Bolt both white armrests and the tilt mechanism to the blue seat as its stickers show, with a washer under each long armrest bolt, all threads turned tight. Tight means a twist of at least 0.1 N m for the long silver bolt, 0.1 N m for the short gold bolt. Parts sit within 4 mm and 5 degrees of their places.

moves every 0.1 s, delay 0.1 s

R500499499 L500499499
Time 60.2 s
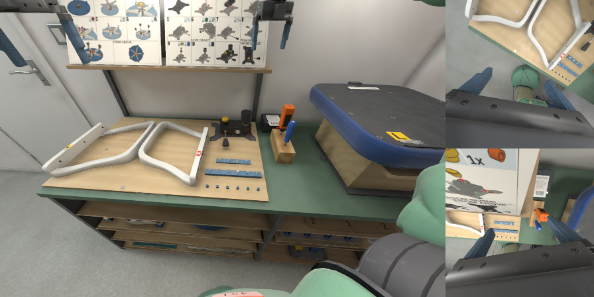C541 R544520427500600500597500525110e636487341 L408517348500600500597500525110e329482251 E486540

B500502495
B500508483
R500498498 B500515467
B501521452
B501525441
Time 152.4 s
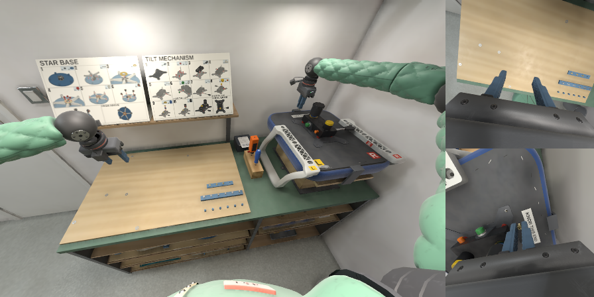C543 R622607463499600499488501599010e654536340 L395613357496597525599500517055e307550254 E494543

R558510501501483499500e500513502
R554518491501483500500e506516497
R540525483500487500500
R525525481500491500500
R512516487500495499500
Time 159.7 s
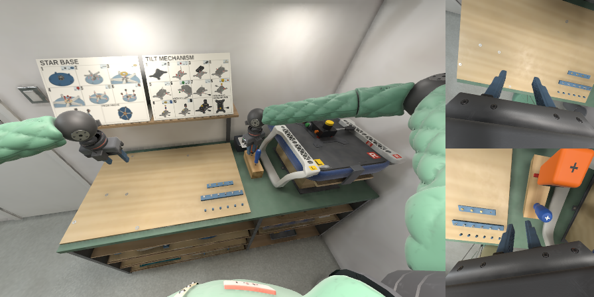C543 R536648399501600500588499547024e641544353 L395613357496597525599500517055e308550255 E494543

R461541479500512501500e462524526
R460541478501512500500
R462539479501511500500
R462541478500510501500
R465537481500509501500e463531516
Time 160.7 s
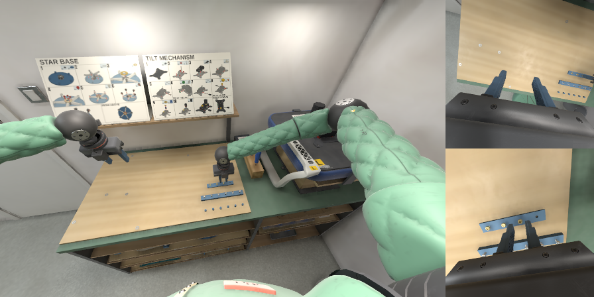C543 R502683381500600500599500517024e612566368 L395613357496597525599500517055e308549255 E494543

R502499499
hold
hold
R501500500
R502500501
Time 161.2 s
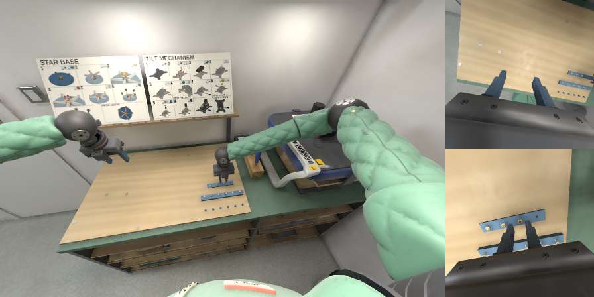C543 R502684381500600500599500517024e612566368 L395613357496597525599500517055e308549255 E494543

hold
hold
hold
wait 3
R500507498
R500514498
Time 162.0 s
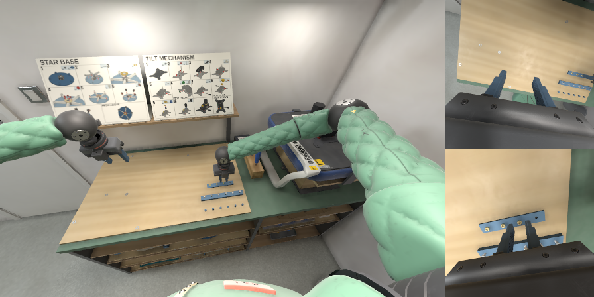C543 R503685382500600500599500517024e612567368 L395613357496597525599500517055e308549255 E494543

R501514498
R501508499
R501504499
hold
hold
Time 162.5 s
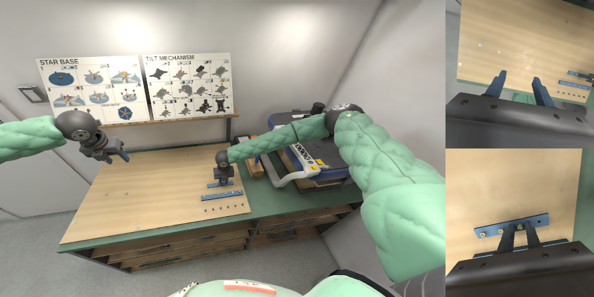C543 R502690381500600500599500517024e611570368 L395613357496597525599500517055e308549255 E494543

hold
hold
R501499500500500500476
hold
hold
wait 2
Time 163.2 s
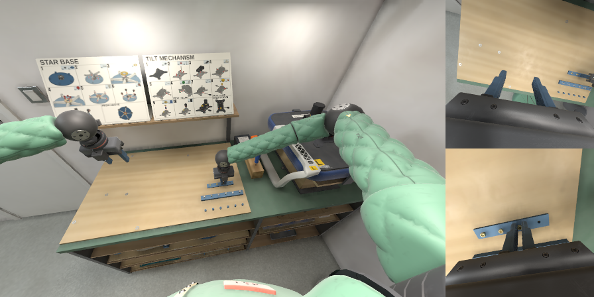C543 R502690382500600500599500517010e611570368 L395613357496597525599500517055e308549255 E494543

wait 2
R504485501501503500500
R508471504501507500500e510486498
R518460511500512500500e518478495
R527454517499517500500e526475491
R533452522500519500500e532475487
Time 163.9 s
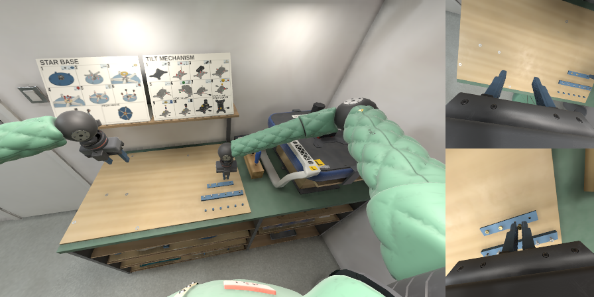C543 R510675386500600500600500499010e620561365 L395613357496597525599500517055e308550255 E494543

R536455523500519500500e529479486
R538455525500520500500e530478484 Le502499506
R538457525500520500500e528481484
R539458525500520500500e525482484 Le501505506
R540457526500521500500e524482483
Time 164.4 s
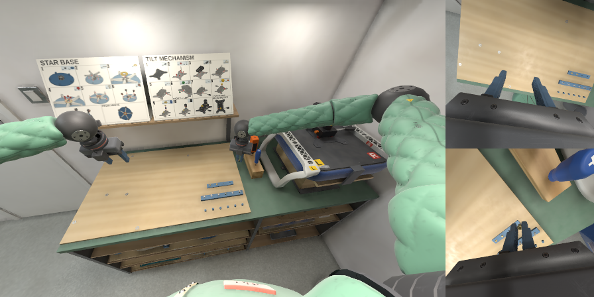C543 R529652400500600500593500463010e638549355 L395613357496597525599500517055e308550255 E494543

R541458526500522500500e521484484 Le501503505
R541458526500522500500e518485485
R540460526500521500500
R541462525500521499500
R540462526500521499500
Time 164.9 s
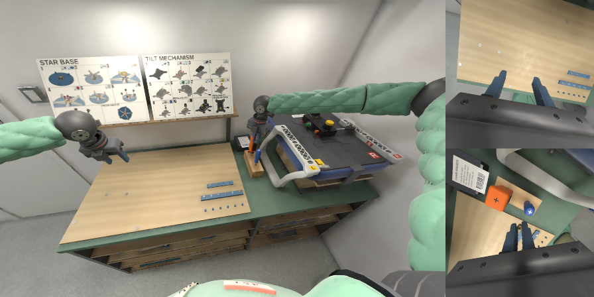C543 R550629415500600500570500429010e651540344 L395613357496597525599500517055e307550254 E494543

R541464526500521500500e511489489
R544466527500521500500e508488491
R544471527500521500500
R547478528501521500500
R549485529501521499500
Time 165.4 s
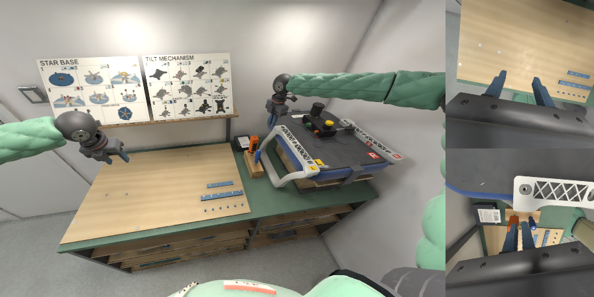C543 R574613430499600500537500407010e658535337 L395613357496597525599500517055e307550254 E494543

R552495529500521499500e501502499
R553504529500520500500e498504503
R554510530500519500500e497507504
R552513529501517500500e494509508
R546513525501515499500
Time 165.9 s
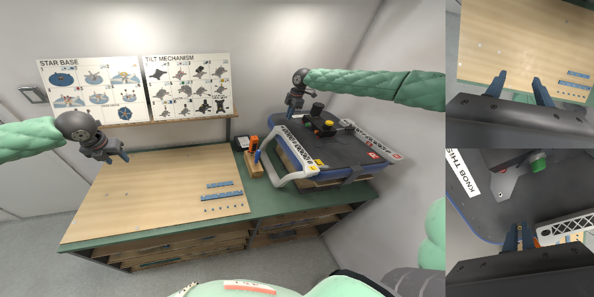C543 R602616447499600499501499400010e659537335 L395613357496597525599500517055e307550254 E494543

R535510519501511499500
R521505511501506499500
hold
R500499499500500500500
hold
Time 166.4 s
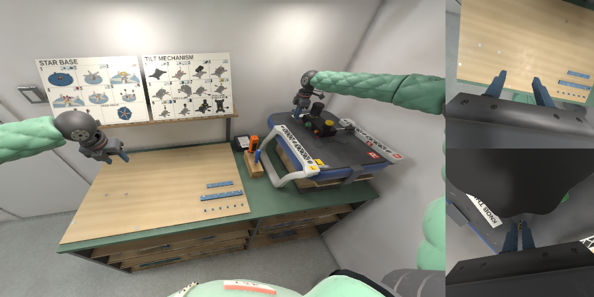C543 R612619452500600500491500400010e659539336 L395613357496597525599500517055e307550254 E494543

hold
hold
hold
R499498498
R498497497
hold
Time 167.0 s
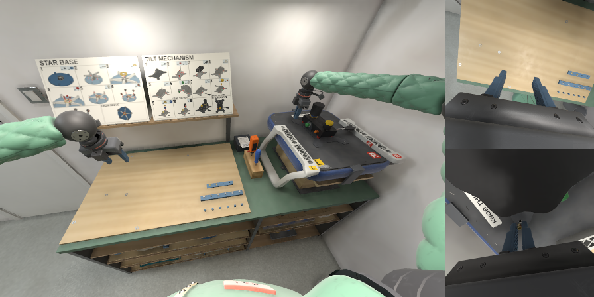C543 R611619452500600500491500400010e659539336 L395613357496597525599500517055e307550254 E494543

hold
hold
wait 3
R501503499
R502507499
R502508499
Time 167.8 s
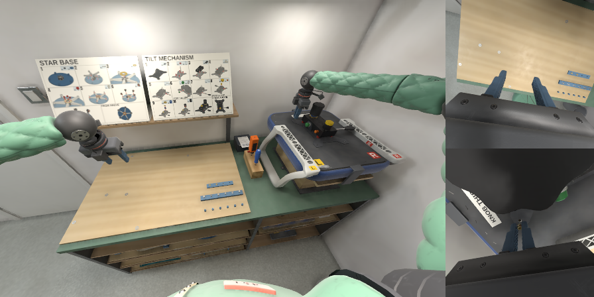C543 R611620452500600500491500400010e659540336 L395613357496597525599500517055e307550254 E494543

R501505499
R500504499
R500503498
R500502498
R500501499
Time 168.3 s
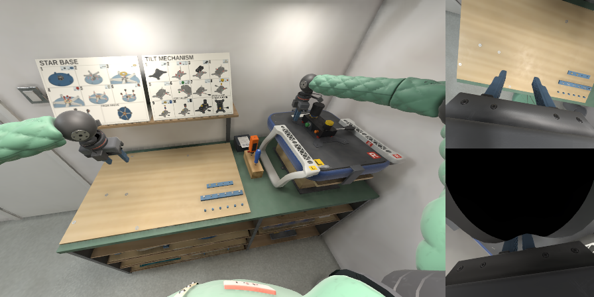C543 R612624452500600500491500400010e659542336 L395613357496597525599500517055e307550254 E494543

R500500499
hold
hold
R500499499500500500514
hold
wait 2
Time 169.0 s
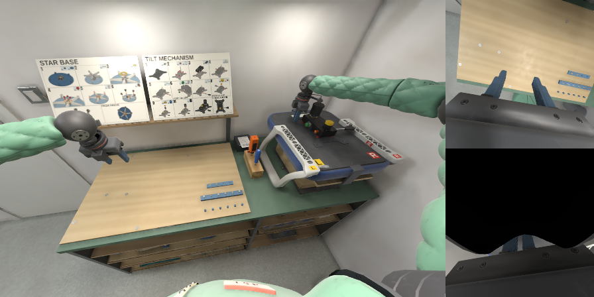C543 R612624452500600500491500400023e659542336 L395613357496597525599500517055e307550254 E494543

hold
hold
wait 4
R499494498500499500500
R496485497500497500500e494494505
R485478492501493500500e494491506
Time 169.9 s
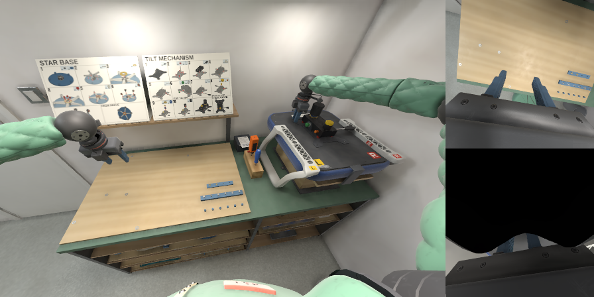C543 R611623451500600500492499400024e659540336 L395613357496597525599500517055e307550254 E494543

R469477484501487500500e495490504
R457480477500482500500
R451483475500481500500
R447487473500480500500
R445492472499480500500e487494512
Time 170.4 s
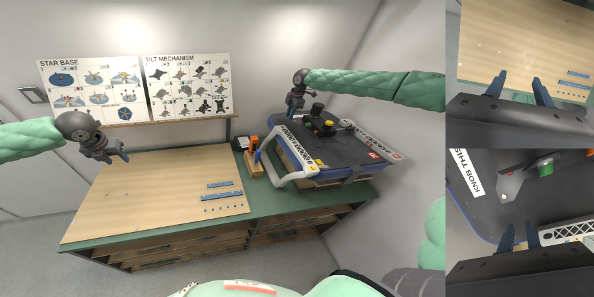C543 R592614442500600501520501402024e659537336 L395613357496597525599500517055e307550254 E494543

R447499471499480500500
R449506471500480500500
R452514472500480500500e484504516
R455522472499480501500e482506518
R457527472499480501500
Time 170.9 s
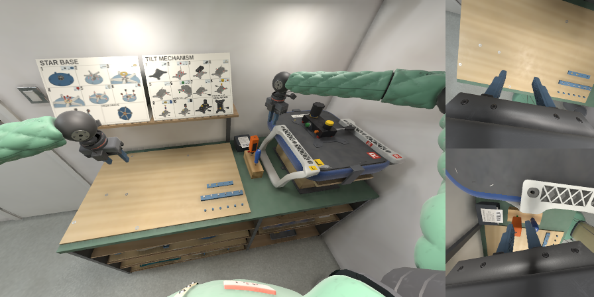C543 R564617427501600500555500417024e653536341 L395613357496597525599500517055e307550254 E494543

R459530473500480500500
R461533473500480500500
R460535472500480501500e476514521
R462535473500480501500
R461536473500480500500
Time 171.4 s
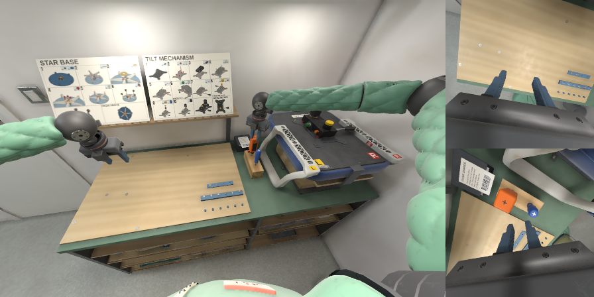C543 R541635413500600500582500443024e643542350 L395613357496597525599500517055e307550254 E494543

R462537473500481500500
R462537473500481501500e468520522
R463537473500481501500e468519521 Le501500507
R463536473500482500500e465521521
R462537473500482500500e464525520
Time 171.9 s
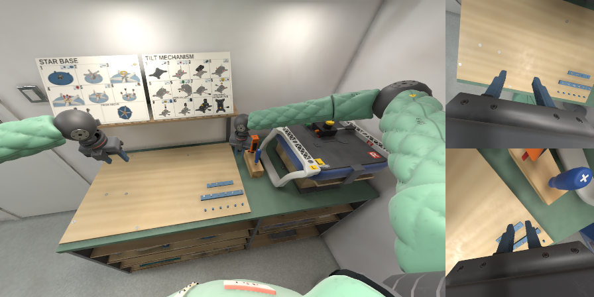C543 R520656398500600500597500476024e629552361 L395613357496597525599500517055e308550254 E494543

R462539473500483501500e462526519
R462537474500483501500
R463537473500484500500
R466533476500486500500
R471529478500488501500e463522511
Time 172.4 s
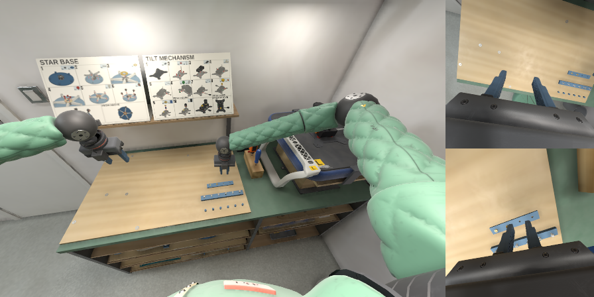C543 R500676384500600500600500507024e609565369 L395613357496597525599500517055e308550255 E494543

R480520485501492501500e474516507
R491508493e487510503
Re495505501
hold
hold
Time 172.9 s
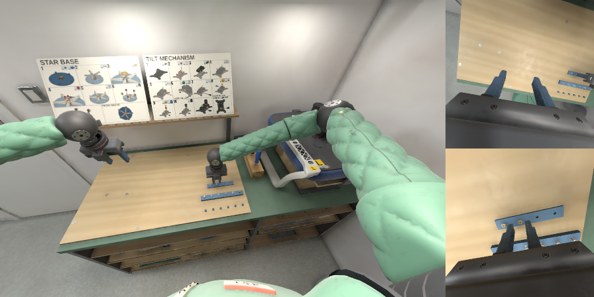C543 R493684380500600500599500517024e604568371 L396613357496597525599500517055e308550255 E494543

hold
hold
R501499500
R502499500
hold
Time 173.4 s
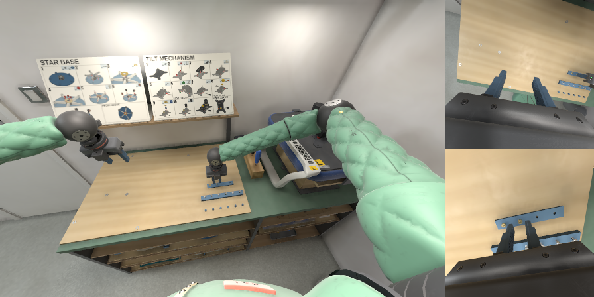C543 R493684380500600500599500517024e604568371 L395613357496597525599500517055e308550255 E494543

hold
R501498499
hold
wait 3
R501507499
R501514499
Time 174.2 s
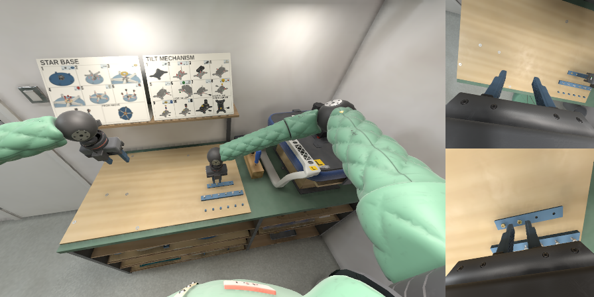C543 R493684380500600500599500516024e604569370 L395613357496597525599500517055e308550255 E494543

R501513499
R500508499
R500504499500500500500
hold
hold
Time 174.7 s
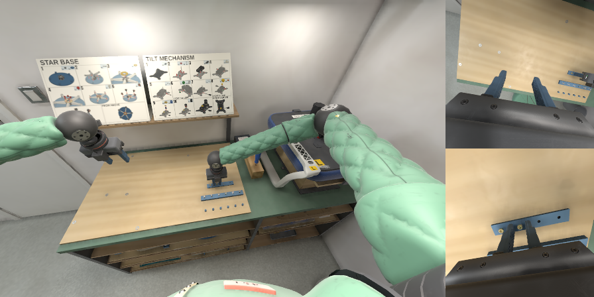C543 R493690380500600500599500516024e603572370 L395613357496597525599500517055e308550255 E494543

hold
R501499499500500500476
hold
hold
hold
hold
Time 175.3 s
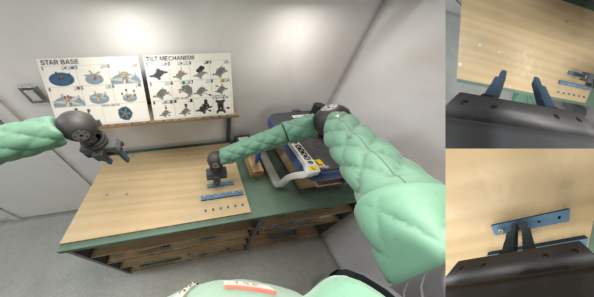C543 R493690380500600500599500516010e603572370 L395613357496597525599500517055e308550255 E494543

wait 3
R505486500e501492501
R511472501e510484499
R522462502e523477495
R533457503e532472491
R541455504e537471487
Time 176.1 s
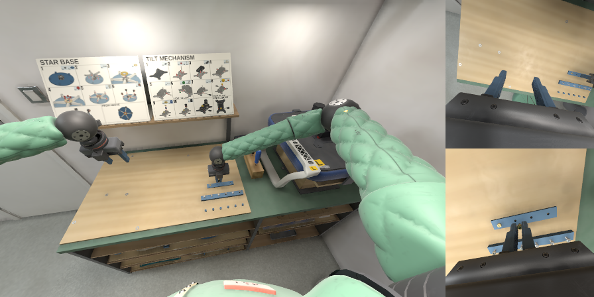C543 R499678381500600500599500517010e613562368 L396613357496597525599500517055e309550255 E494543

R544457504e540474483
R545458505e541476480
R545459505e540477478 Le502499506
R548459506e542476474
R548461505
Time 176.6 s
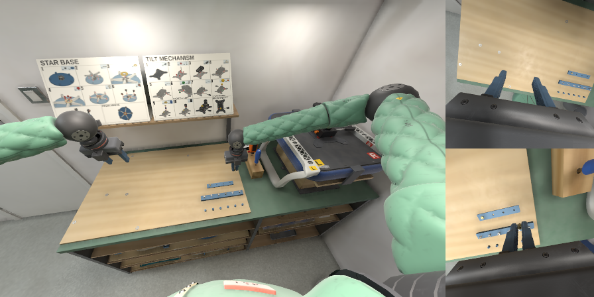C543 R523655384500600500599500516010e638547355 L395613357496597525599500517055e308551255 E494543

R547461505
R548461506
R548462505e534485468
R550461506e533485466
R549462506e529489467
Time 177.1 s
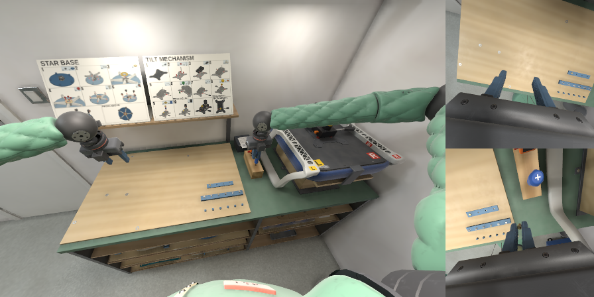C543 R548634388500600500599500516010e660538335 L395613357496597525599500517055e307551255 E494543

R549464505e527494467
R551465506e526495466
R551468506e525497466
R554470507e523499466
R557475507e521503467
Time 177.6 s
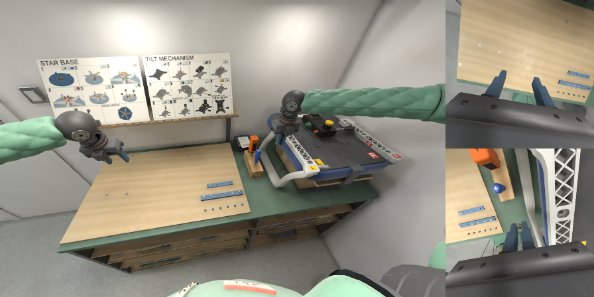C543 R575616392500600500599500517010e676536314 L395613357496597525599500517055e307551255 E494543

R558484506e518508470
R561491507e517508470
R562497507e514509473
R561500507e511510477
R559503507e509508480
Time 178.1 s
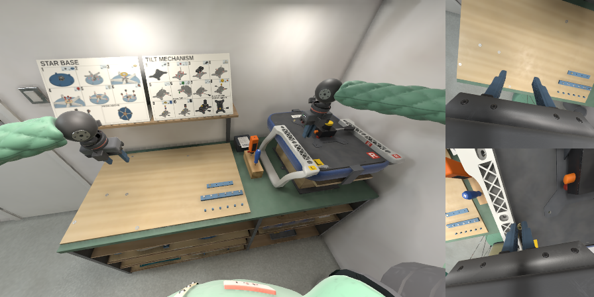C543 R607610396499600500599501517010e686541295 L395613358496597525599500517055e307551255 E494543

R560505507
R560506507
R560508507
R559509507
R556510507
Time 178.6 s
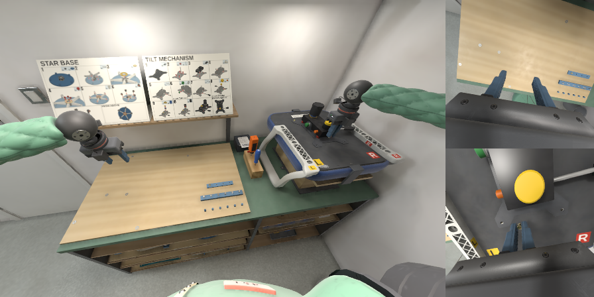C543 R640614401499600500599501516010e690546284 L394613358496597525599500517055e307551255 E494543

R551511506
R540509504e499499501
R522505502
R506499500
hold
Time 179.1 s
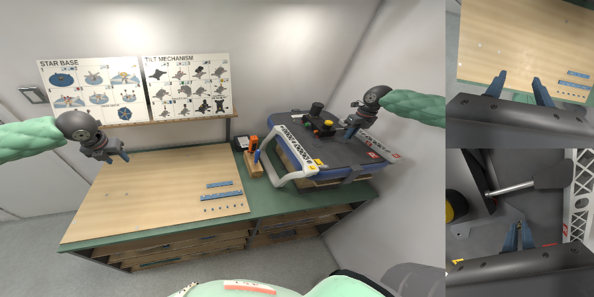C543 R660619403500600500599500516010e690547281 L394613358495597525599500517055e306551255 E494543

hold
hold
hold
R498498498
hold
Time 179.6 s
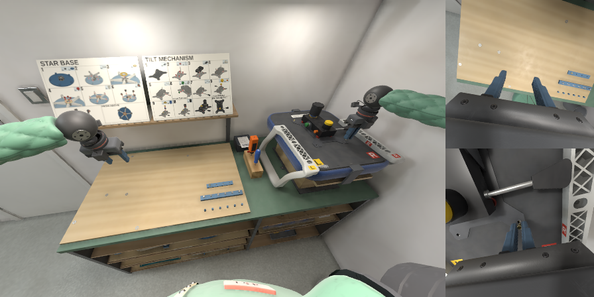C543 R660619403500600500599500516010e691547281 L394613358495597525599500517055e307551255 E494543

R498498498
hold
hold
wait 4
R499501498
R498505498
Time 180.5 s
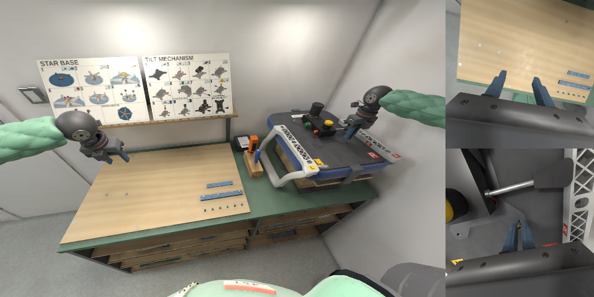C543 R660620403500600500599500516010e691547281 L394613358495597525599500517055e307551255 E494543

R499506499
R499505499
R499503499
R499502499
R499501499
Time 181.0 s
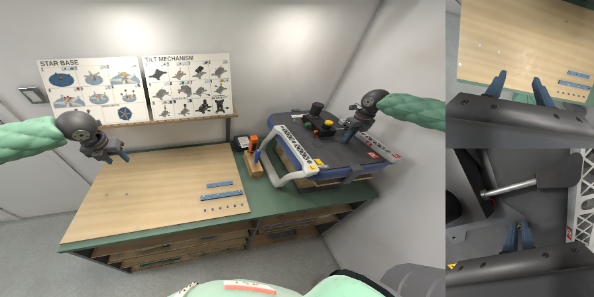C543 R660623403500600500599500516010e691548281 L394613358495597525599500517055e307551255 E494543

R499501499
R499500499
hold
hold
R499498498500500500514
hold
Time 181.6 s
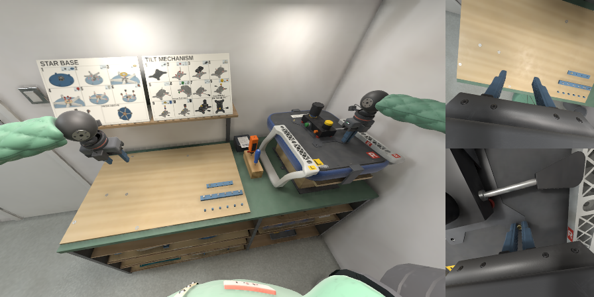C543 R660624403500600500599500516010e691548281 L394613358495597525599500517055e307551255 E494543

hold
R499498499
hold
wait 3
R497492498
R493480497
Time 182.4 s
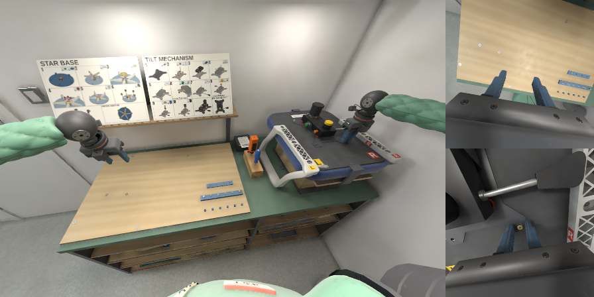C543 R660624403500600500599500516024e691548281 L394613358495597525599500517055e307551255 E494543

R481473496
R462474493
R447479491
R440485490e494491518
R437489491e492487523
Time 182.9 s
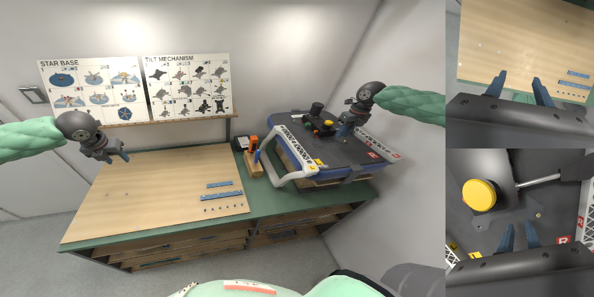C543 R642613400500600500599500516024e690546284 L394613358495597525599500517055e307551255 E494543

R437491491e490487527
R435493490e489488529
R435495489e487489532
R437497490e483488537
R436499490e482487538
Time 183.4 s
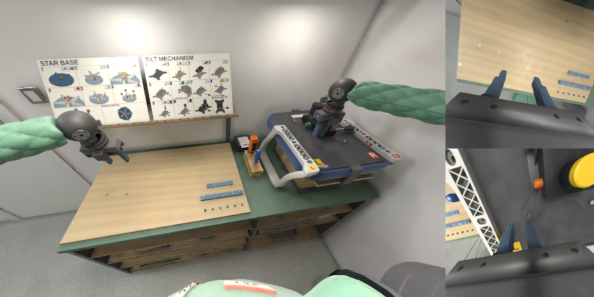C543 R608610395500600500599500516024e684540298 L395613358495597525599500517055e307551255 E494543

R437502491e479490541
R437506491e475489544
R438512491e473491545
R441519491e470496546
R443526491e467499547
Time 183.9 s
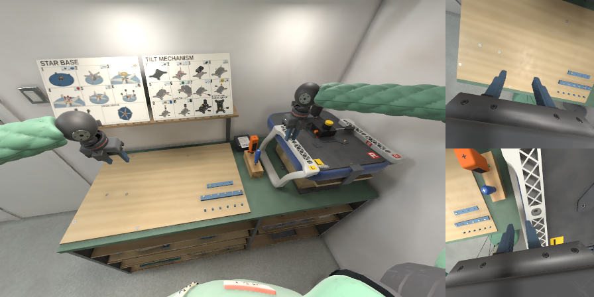C543 R574614391501600500599499516024e672535319 L395613358496597525599500517055e307551255 E494543

R447530491e465504546
R447534491e463507546
R448536492e461510545
R450537493e458513544
R451537493e456517542
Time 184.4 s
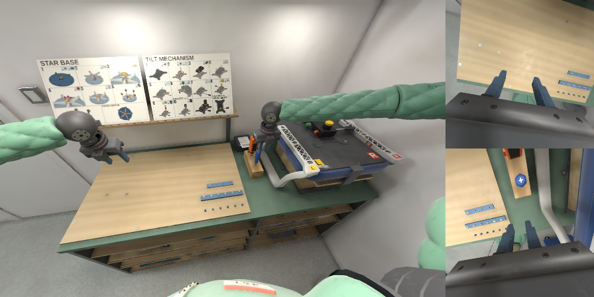C543 R545633386501600500599499516024e653538342 L395613357496597525599500517055e307551255 E494543

R451537492e454520540
R451538492e452522538
R451539492e450523536
R452538493
R453539493
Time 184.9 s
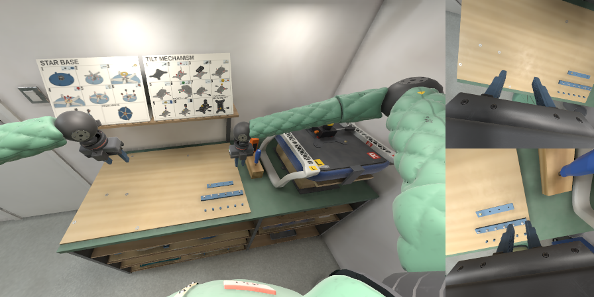C543 R518655383501600500599499516024e629550361 L395614357496597525599500517055e308551255 E494543

R452540492e447531526
R452538493e445531523
R452538493e447533519
R455536493e449532515
R462530494e455526511
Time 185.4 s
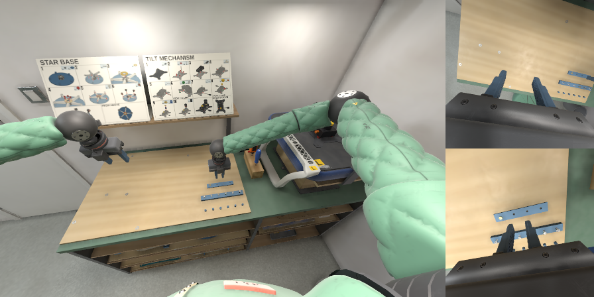C543 R492676379501600499599500516024e602565372 L395613357496597525599500517055e308550255 E494543

R474521495
R489508497
R500500499
hold
hold
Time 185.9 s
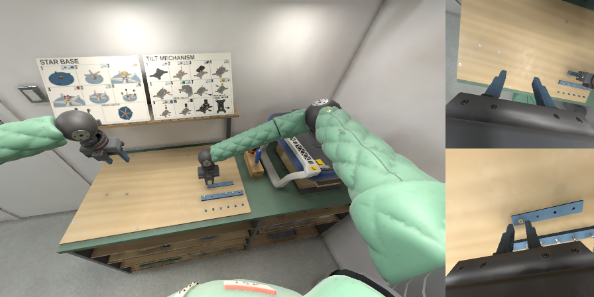C543 R483684378500600500599500516024e595569373 L396613357496597525599500517055e309550255 E494543

hold
hold
R501499500
R502499500
hold
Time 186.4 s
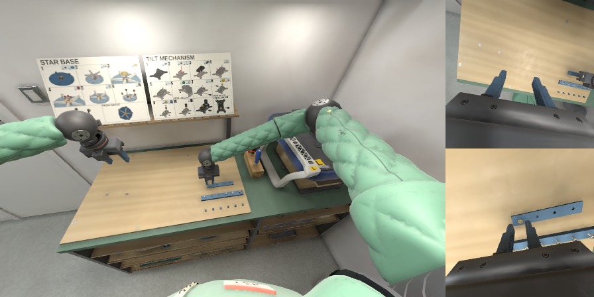C543 R483684378500600500599500516024e595569373 L395613357496597525599500517055e308550255 E494543

hold
hold
hold
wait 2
R501507500
R502514500
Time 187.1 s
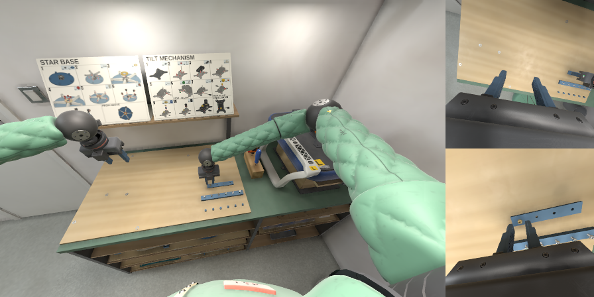C543 R483685378500600500599500516024e595570373 L395613357496597525599500517055e308550255 E494543

R502514499
R501509499
R501505499
hold
hold
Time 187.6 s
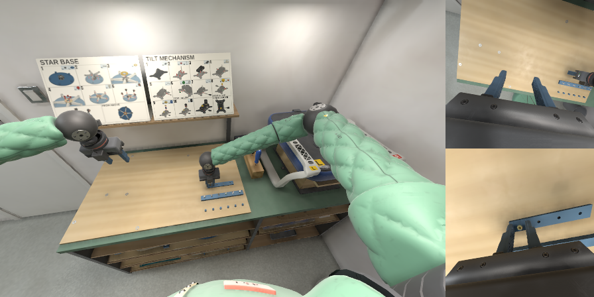C543 R483690378500600500599500516024e594573373 L396613357496597525599500517055e308550255 E494543

hold
R501498499500500500476
hold
hold
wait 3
R505486500
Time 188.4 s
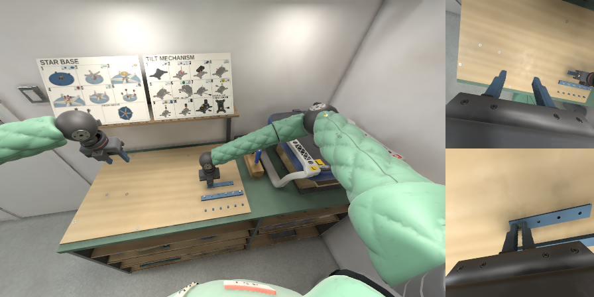C543 R483690378500600500599500516010e594573373 L396613357496597525599500517055e308550255 E494543

R512472501e510482500
R525460503e524473497
R536456503e536473492
R545456504e542471488
R549457505
